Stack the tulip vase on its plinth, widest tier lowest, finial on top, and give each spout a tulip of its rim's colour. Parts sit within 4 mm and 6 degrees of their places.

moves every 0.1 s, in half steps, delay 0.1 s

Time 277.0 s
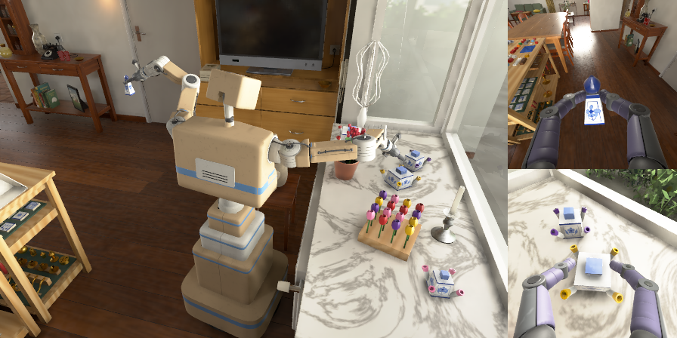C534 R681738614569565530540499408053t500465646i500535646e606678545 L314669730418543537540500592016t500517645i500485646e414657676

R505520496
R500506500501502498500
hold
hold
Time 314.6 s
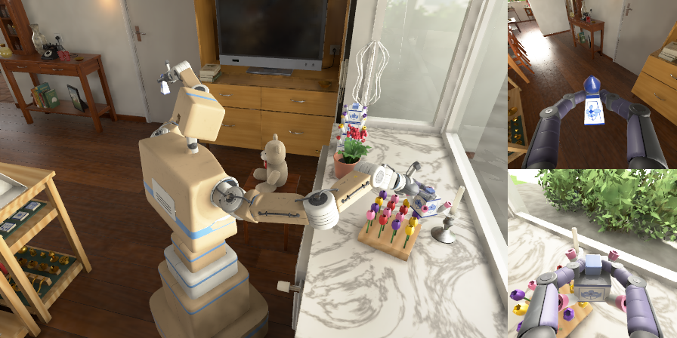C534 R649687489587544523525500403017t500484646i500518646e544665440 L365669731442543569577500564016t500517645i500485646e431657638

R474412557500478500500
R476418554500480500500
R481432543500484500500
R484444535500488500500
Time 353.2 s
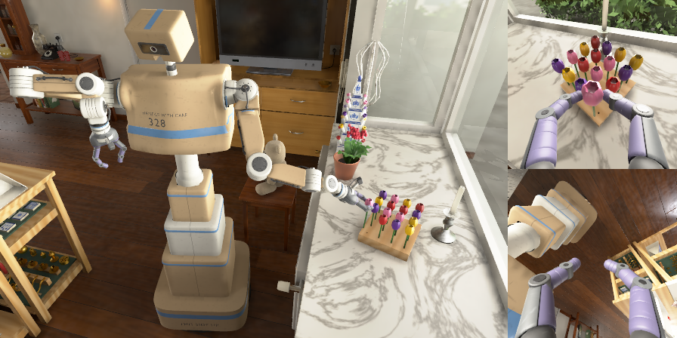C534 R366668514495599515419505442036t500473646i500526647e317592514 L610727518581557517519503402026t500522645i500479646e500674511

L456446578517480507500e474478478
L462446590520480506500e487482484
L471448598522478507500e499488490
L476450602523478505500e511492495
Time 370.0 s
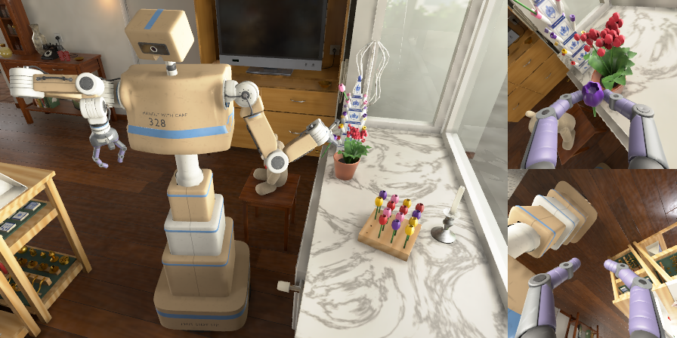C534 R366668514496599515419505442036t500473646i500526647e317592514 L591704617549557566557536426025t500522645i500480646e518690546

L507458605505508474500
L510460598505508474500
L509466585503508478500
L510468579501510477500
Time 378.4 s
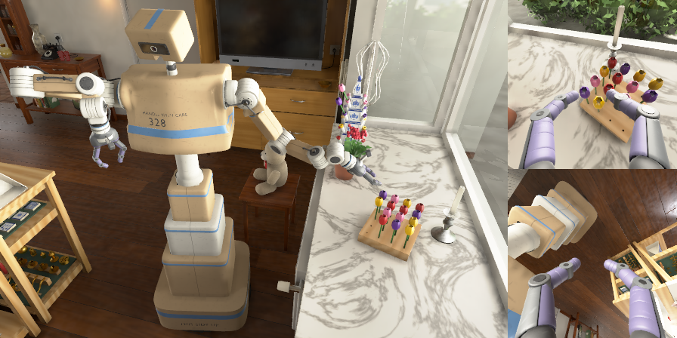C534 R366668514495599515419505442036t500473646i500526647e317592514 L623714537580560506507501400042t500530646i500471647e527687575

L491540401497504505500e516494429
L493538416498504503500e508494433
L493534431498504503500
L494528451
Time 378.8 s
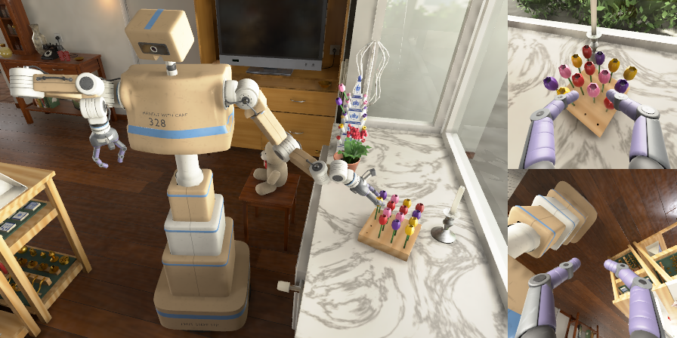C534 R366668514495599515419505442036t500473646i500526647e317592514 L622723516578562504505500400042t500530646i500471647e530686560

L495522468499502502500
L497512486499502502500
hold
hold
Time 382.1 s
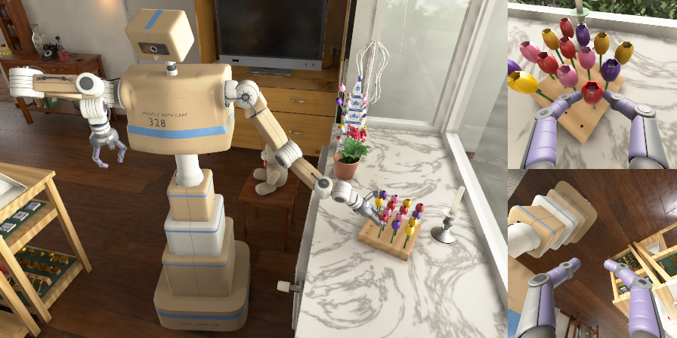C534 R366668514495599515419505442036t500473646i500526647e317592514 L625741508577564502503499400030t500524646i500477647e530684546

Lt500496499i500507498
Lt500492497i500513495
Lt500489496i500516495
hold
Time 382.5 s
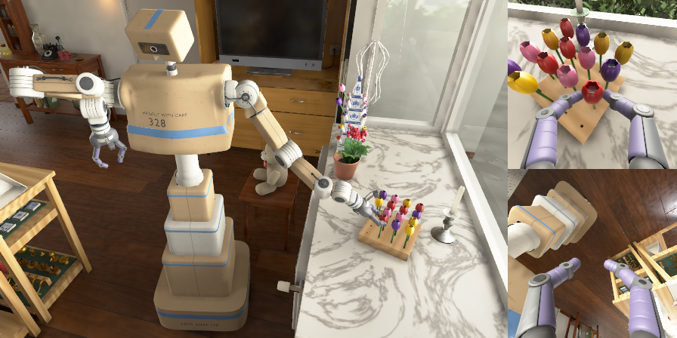C534 R366668514495599515419505442036t500473646i500526647e317592514 L625741508577564502503499400027t500523646i500479646e530684546

Lt500489497i500516495
hold
Li500515495
hold
L498492503
L496474502
L496454502e507500519
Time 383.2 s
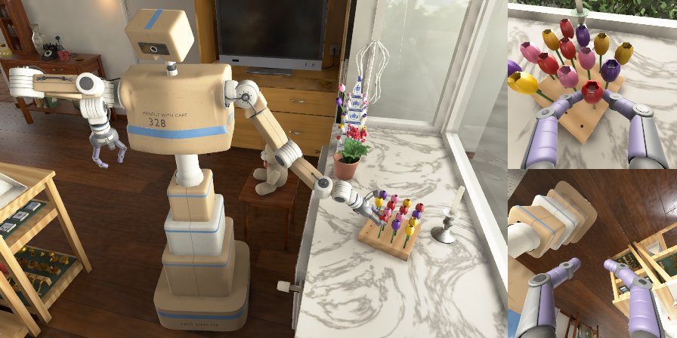C534 R366668514495599515419505442036t500473646i500526647e317592514 L624740508577564502503499400026t500522646i500480646e530684547

L499440502e510498521
L497434501
L491430492502500501500
L483424479
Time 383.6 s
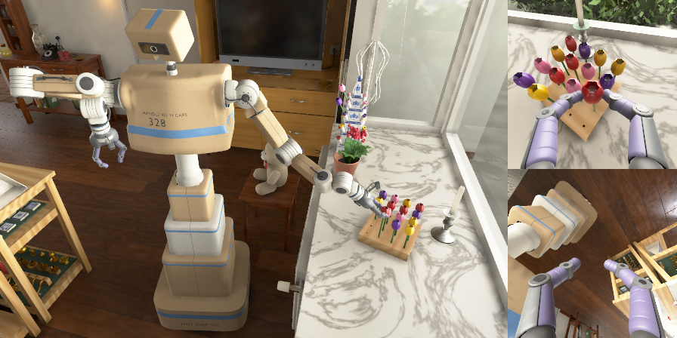C534 R366668514495599515419505442036t500473646i500526647e317592514 L624729508577564502503499400026t500522646i500480646e531684551

L473424465
L467432459
L471448464e523480487
L477462473
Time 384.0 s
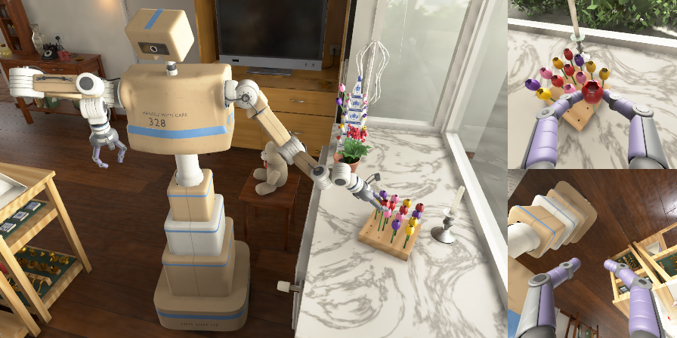C534 R366669514495599515419505442036t500473646i500526647e317592514 L618714500577564502503500400026t500522646i500480646e534681550

L486478488
hold
hold
hold
L499496502
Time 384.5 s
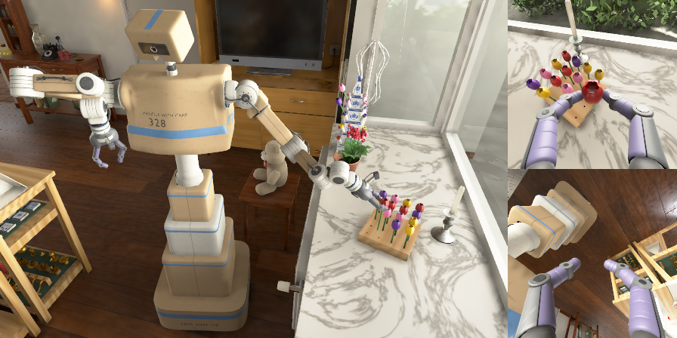C534 R366668514495599515419505442036t500473646i500526647e317592514 L616711498577564502503500400026t500522646i500480646e537679549

L501490496498502499500
L503482485
L508474474498504499500e496492469
L511464464498506499500e494488455
L511454457497508498500e492486447
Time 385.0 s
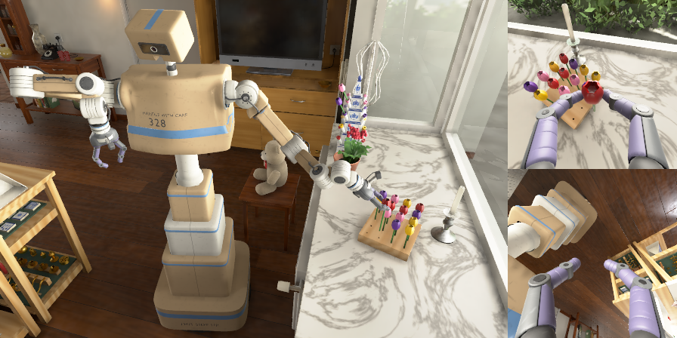C534 R366668514495599515419505442036t500473646i500526647e317592514 L617709494577564501502499400026t500522646i500480646e537678546

L514444454495508497500e492480442
L517436452496508495500e489472433
L518432454496508495500e488464427
L518428454496506495500e483456420
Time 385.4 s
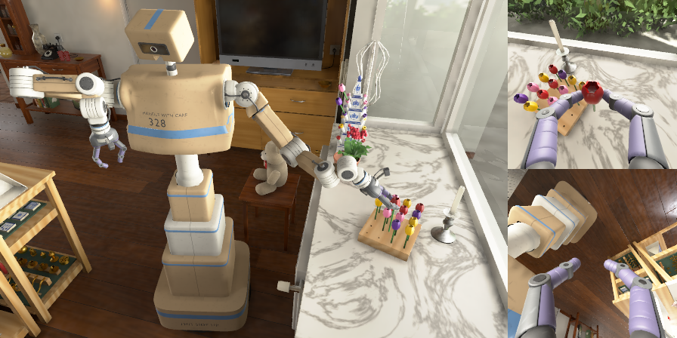C534 R366668514495599515419505442036t500473646i500526647e317592514 L621698484578562495496497400026t500522646i500480646e535674534

L516426458493504496500e481448416
L514426464493500496500e478436416
L511428469494498494500e476428420
L508426469494496494500e473418425
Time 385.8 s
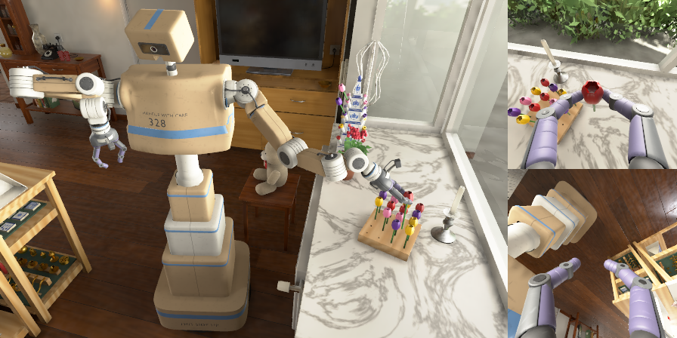C534 R366669514495599515419505442036t500473646i500526647e317592514 L625684475579560490493493401026t500522646i500480646e531663518

L501430469494494494500e468410431
L491434470494492494500e466406439
L480438465494492494500e459408449
L467436459493492493500e452414456
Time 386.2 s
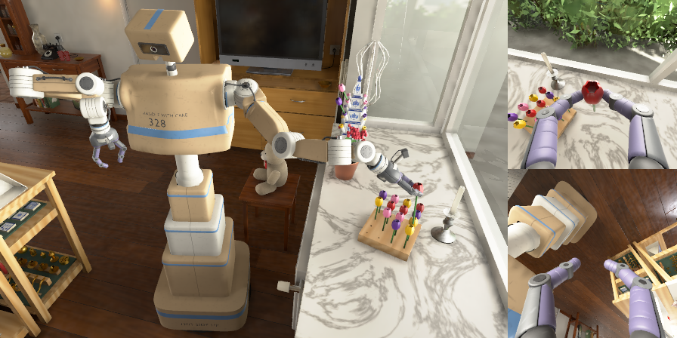C534 R366668514495599515419505442036t500473646i500526647e317592514 L626670468582556491496489401026t500522646i500480646e525646503

L456436454493494493500e447420465
L444434451494498491500e438426464
L433428446493502493500e428426472
L423422447493504493500e422428480
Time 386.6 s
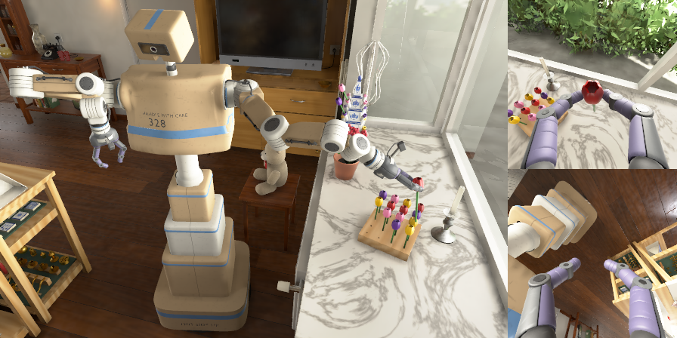C534 R366668514495599515419505442036t500473646i500526647e317592514 L618658457585552491499484401026t500522646i500480646e514629495

L420422450494506494500e427432488
L430430461496506495500e440440497
L442440472496508495500e450454500
L456454483e463470502
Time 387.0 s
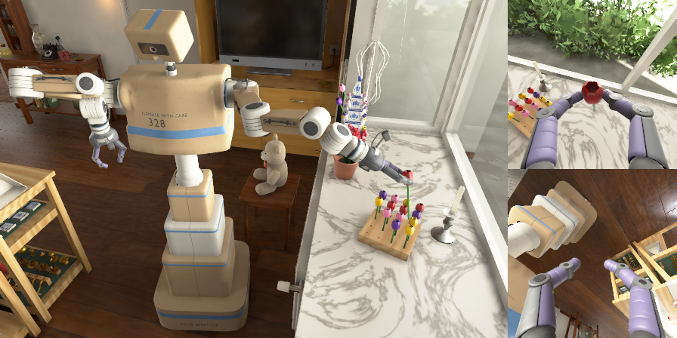C534 R365668514495599515419505442036t500473646i500526647e317592514 L603642446586548485494480402026t500522646i500480646e498614492

L472470491498504499500e479480503
L488484497
hold
hold
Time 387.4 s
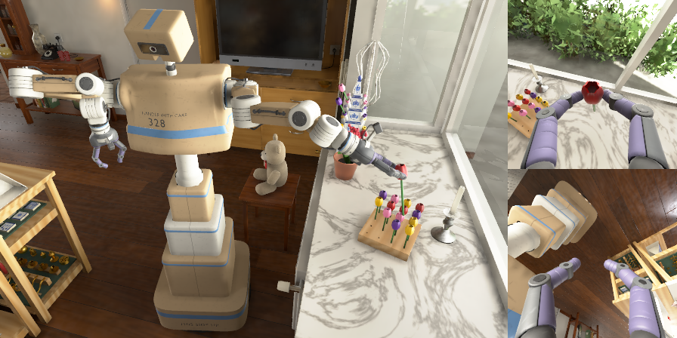C534 R365669514495599515419505442036t500473646i500526647e317592514 L596636443587547481490479403026t500522646i500480646e492609492

hold
hold
hold
B499499499
B496494497
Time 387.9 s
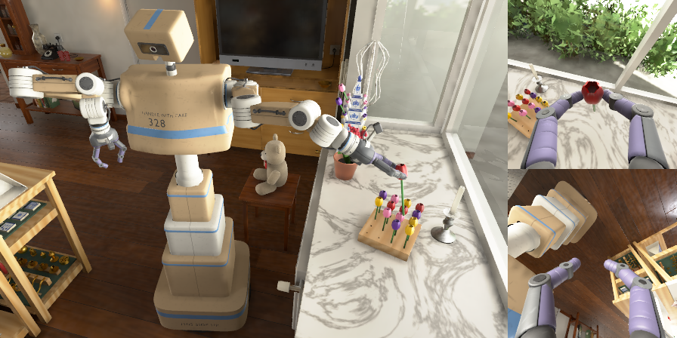C534 R366668514496599515419505442036t500473646i500526647e317592514 L596636443587547481491479403026t500522646i500480646e492609492

B491485492
B486476487
B481468483
B476461479
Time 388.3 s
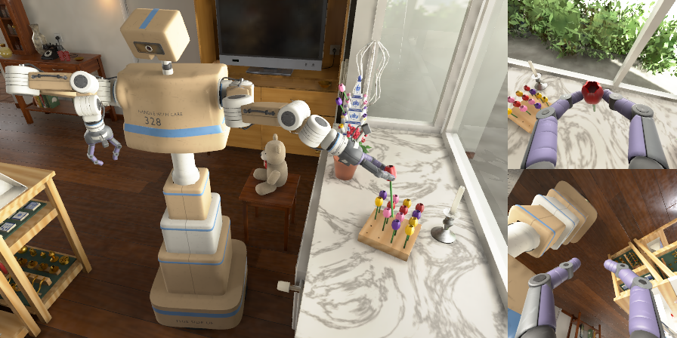C534 R357668520496599515417505445036t500473646i500526647e309592521 L586636442586547479488479403026t500522646i500480646e484609494

B471454475
B469450473
B468448472
B468448472
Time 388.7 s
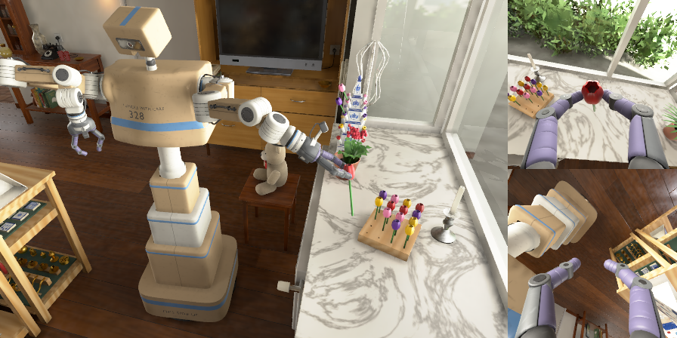C534 R334668539497599515413505451036t500473646i500526647e288592541 L556635444584546473481479404026t500522646i500480646e461609503

B468449472
B469451473
B473456476
B477462480
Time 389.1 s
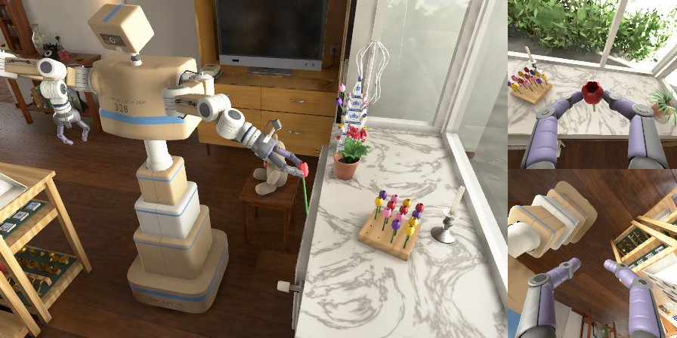C534 R311669560498599515409505458036t500473646i500526647e266592566 L525635448582546466473479406026t500522646i500480646e435609514

B482470484
B487478488
B493488494
Lt500489496i500514496 B496495498
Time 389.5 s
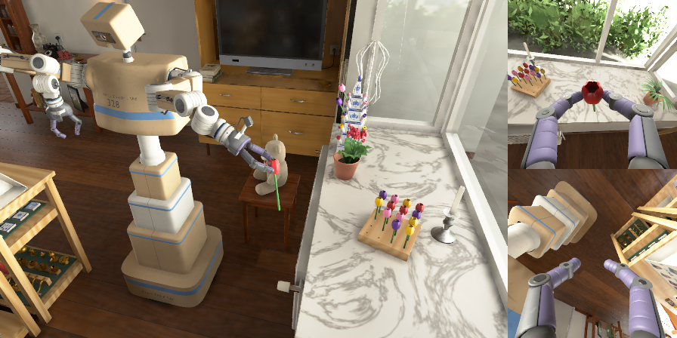C534 R300669573499599515408505462036t500473646i500526647e253592583 L508635452580546463469479407026t500522646i500480646e420609522

B495500500
B491501500
B486500500
B481500500
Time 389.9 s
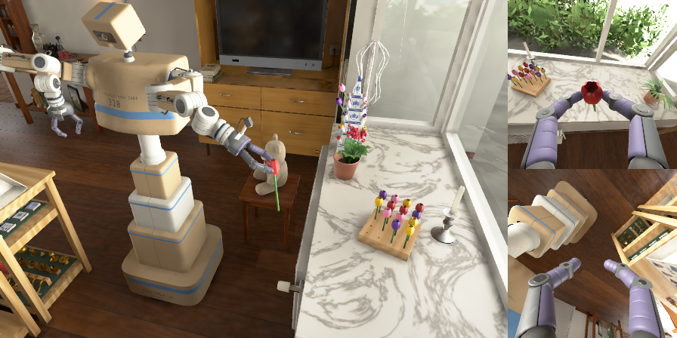C534 R301669575499599516408505462036t500473646i500526647e253592586 L509636453580547463469479407026t500521645i500479647e419609525

B476500500
B470500500
B466500500
B461500500
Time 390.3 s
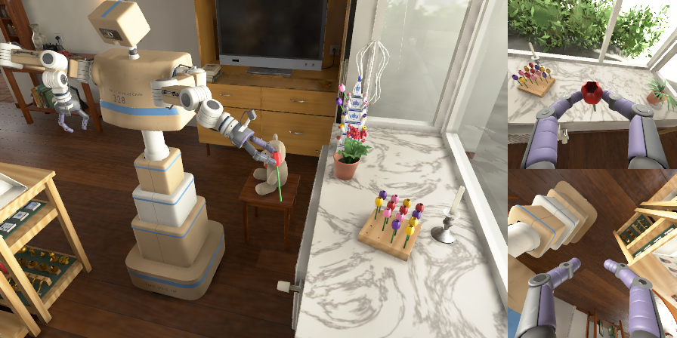C534 R303668586499599516408505462036t500473646i500526647e255592596 L512636464580547462469479407026t500521645i500479647e421609535

B456499499
B452499499
B448499500
B445500500
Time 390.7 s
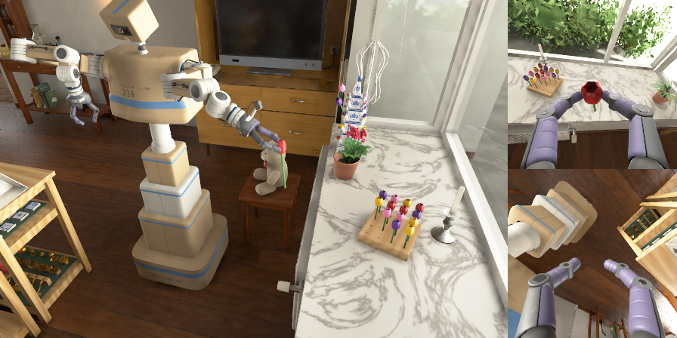C534 R308669605499599516408505462036t500473646i500526647e260592613 L517636483580547462469479407026t500521645i500479647e426609552

B441500499
B438500499
B435499500
B432499500
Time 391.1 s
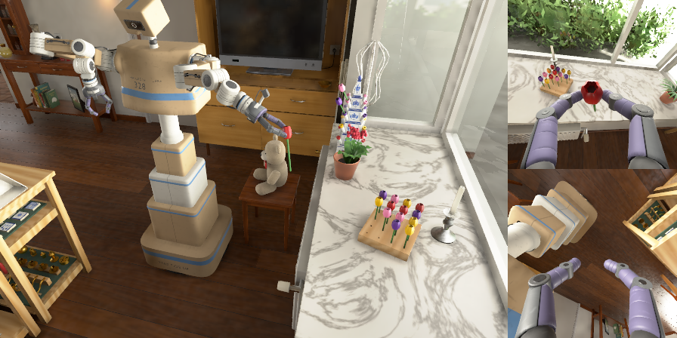C534 R315668629499599516407505462036t500473646i500526647e267592637 L523636507580547462469479407026t500521645i500479647e432609576

B430499499
B427500499
B426500499
B423499499
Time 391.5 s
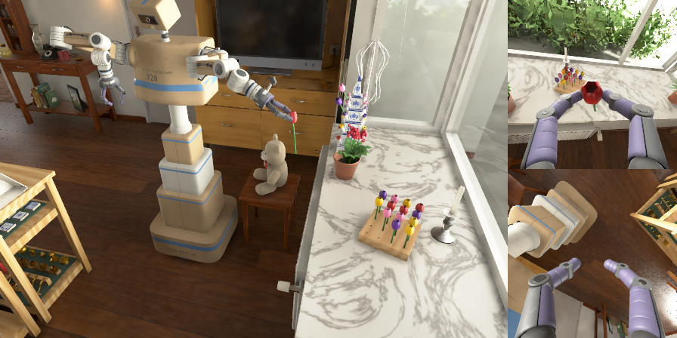C534 R323669658499599516407505462036t500473646i500526647e274592666 L531636535580547462468479407026t500521645i500479647e440609604

B423499499
B422499500
B422499500
B423499499
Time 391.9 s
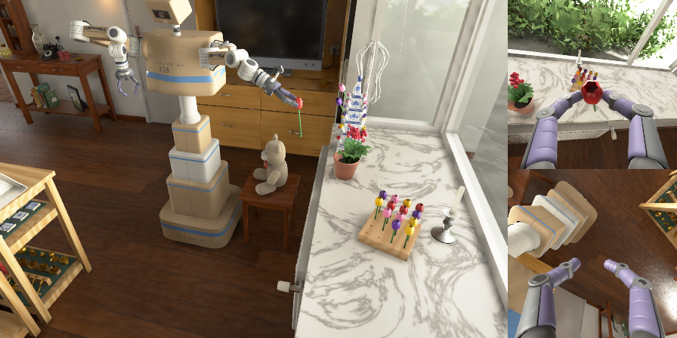C534 R332668690499599516407505463036t500473646i500526647e283592697 L540636567580547462468479408026t500521645i500479647e449609635

Li500516495 B423500499
B424500499
B425500499
B427499499
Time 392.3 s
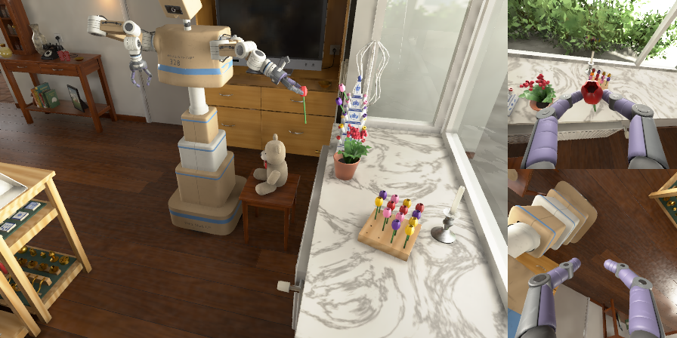C534 R341668721499599516407505463036t500473646i500526647e292592729 L548636597580547462468479408026t500521645i500479647e458609666

B428499500
B430499500
B433500499
B437500499
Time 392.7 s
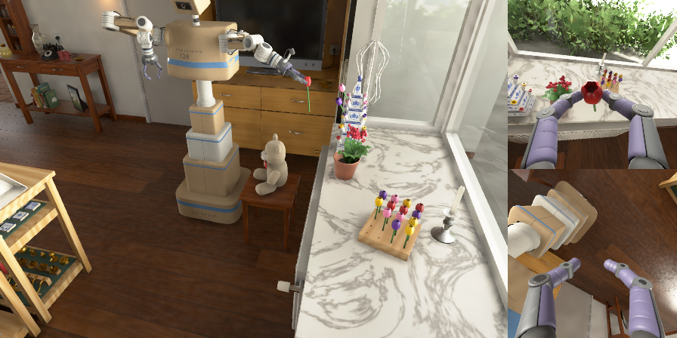C534 R349669750499599516407505463036t500473646i500526647e300592758 L556636626580547462468479408026t500521645i500479647e466609695

B441499500
B442499500
B446500499
B450500499
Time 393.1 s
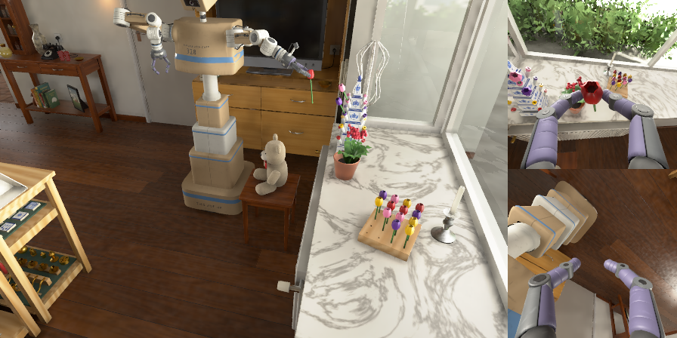C534 R356669774499599516407505463036t500473646i500526647e308592783 L563636649580547461468479408026t500521645i500479647e473609720

B454499500
B460499500
B464500499
B469500499
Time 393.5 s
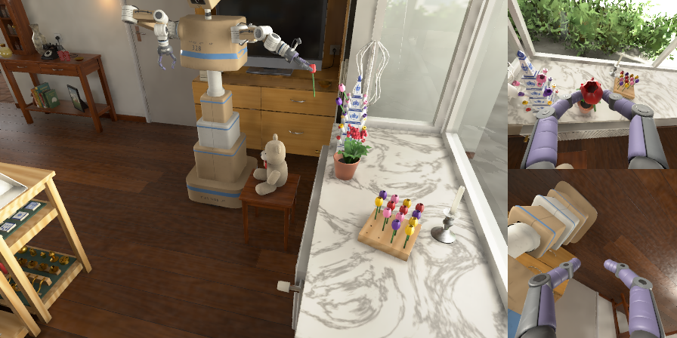C534 R361668792499599515407505463036t500473646i500526647e313592802 L568636668580547461468479408026t500521645i500479647e478609739

B474500500
B479500500
B483500500
B489500500
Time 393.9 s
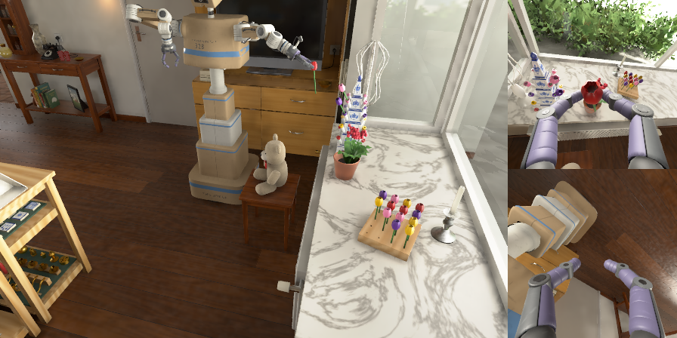C534 R364668802499599516407505463036t500473646i500526647e316592813 L571636677580547461467479408026t500521645i500479647e482609750

B494500500
hold
hold
hold
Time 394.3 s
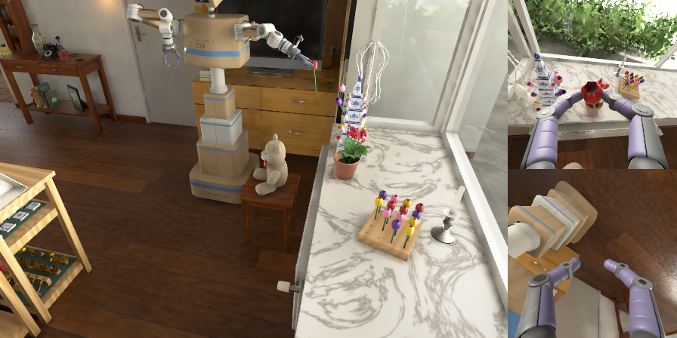C534 R364669804499599516407505463036t500473646i500526647e317592816 L571636679580547461467479408026t500521645i500479647e482609753

hold
hold
B500502500
B500507500
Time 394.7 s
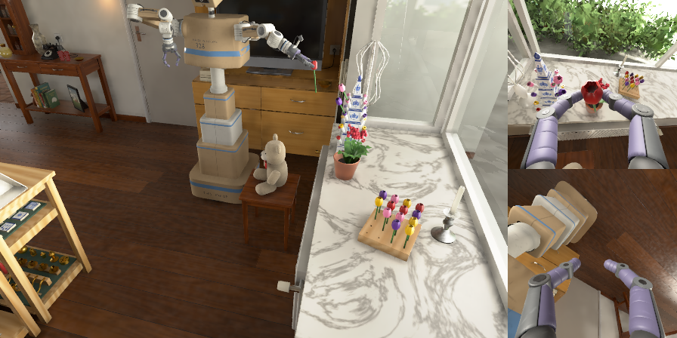C534 R364668804499599516407505463036t500473646i500526647e317592816 L571636680580547461468479408026t500521645i500479647e482609753

B500515500
B500524501
B499532501
B499539501
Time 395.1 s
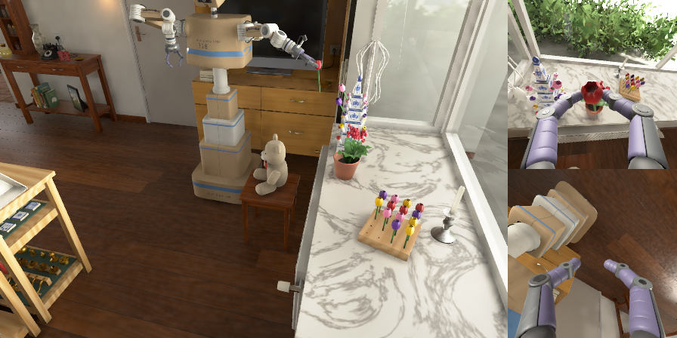C534 R371669802500599516407505463036t500473646i500526647e323592814 L578635678580546461468479408026t500521645i500479647e488609751

B499546501
B499553501
B499557501
B499564502
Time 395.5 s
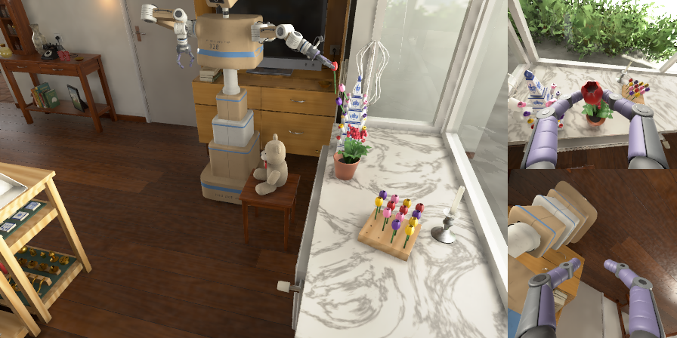C534 R391669797499599516407505463036t500473646i500526647e341592809 L598635673580546462468479408026t500521645i500479647e506609746

B499567502
B499570502
B499571502
B499572502
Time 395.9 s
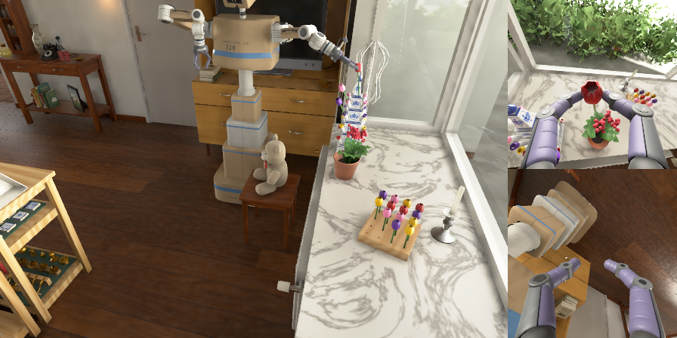C534 R419669788499599516407505463036t500473646i500526647e368592801 L627636666580547462468479408026t500521645i500479647e534609739

B499571502
B498572501
B498569501
B499565502
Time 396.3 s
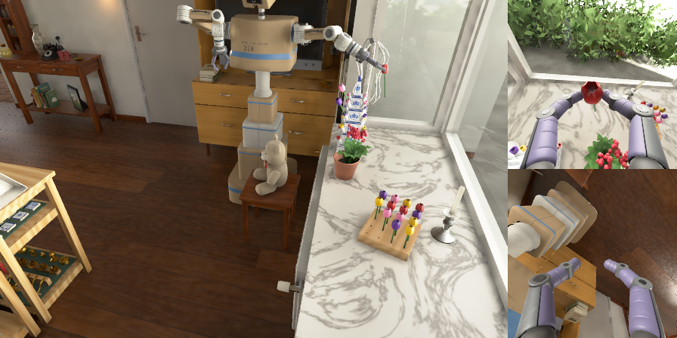C534 R449668780499599516408505462036t500473646i500526647e398592792 L657636658580547462469479407026t500521645i500479647e564609731

B499562502
B499557501
B499551501
B499545501
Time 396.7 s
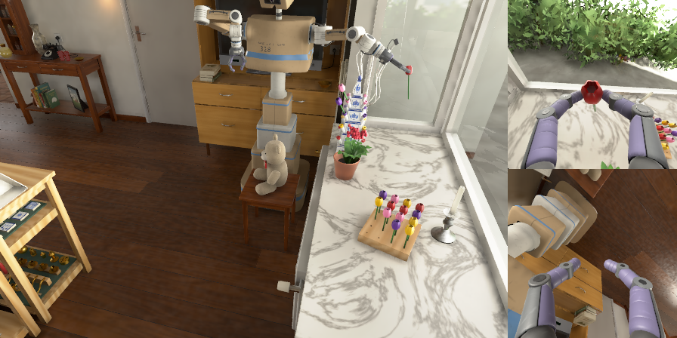C534 R474668773499599516408505462036t500473646i500526647e423592785 L683636652580547463469479407026t500521645i500479647e589609725

B499538501
B500530501
B500522501
B500514500
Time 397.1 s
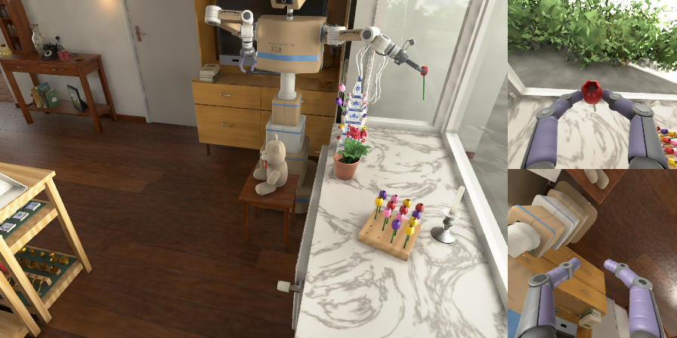C534 R488668769499599516408505461036t500473646i500526647e439592781 L698636649580547463470479407026t500521645i500479647e605609721

B500506500
hold
hold
hold
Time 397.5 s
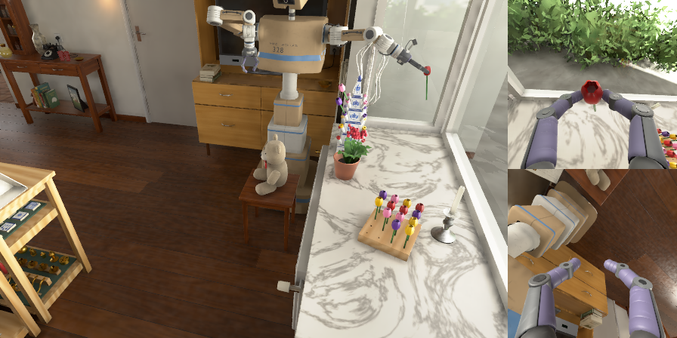C534 R490669769499599516408505461036t500473646i500526647e443592780 L700635648580546463470479407026t500521645i500479647e609609720

hold
L502514511502496504500
L502532518504490508500
L503552528506484513500
